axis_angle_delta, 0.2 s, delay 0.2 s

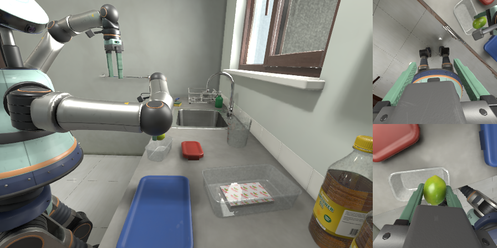R 419 -226 111, -3 -1 -100, -94 -34 4, 44. L 347 -26 351, 0 0 -100, 0 -100 0, 80. Camera 15 -791 404, 67 66 -33, 71 -71 3

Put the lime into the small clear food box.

right position: 2.1 2.7 -1.4; rotation: 0.31 -0.30 0.90 1.9; gripper: 3.9
left position: 0.0 0.0 0.0
